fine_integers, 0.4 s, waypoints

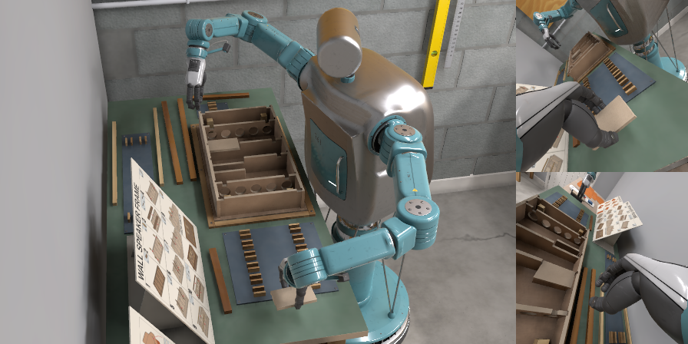R 423 -331 172, 0 0 -100, 64 77 0, 22, tips 15 28 125, 21 65 126, 4 65 125. L 497 402 66, 0 0 -100, 20 98 0, 50, tips 15 -15 124, 21 -79 126, 4 -80 125. Base. Camera 1039 1253 1197, -37 -70 -61, -89 46 1
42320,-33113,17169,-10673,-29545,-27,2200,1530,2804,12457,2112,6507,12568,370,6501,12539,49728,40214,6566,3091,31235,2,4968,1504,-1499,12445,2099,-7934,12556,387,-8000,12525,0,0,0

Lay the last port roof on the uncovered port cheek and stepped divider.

42406,-33114,17177,-10507,-29630,24,2091,1537,2804,12461,2109,6525,12573,366,6522,12541,48714,31730,9566,3028,31228,-49,3439,1607,-3788,12043,2074,-6562,12337,379,-7340,12405,-43,-28,-4
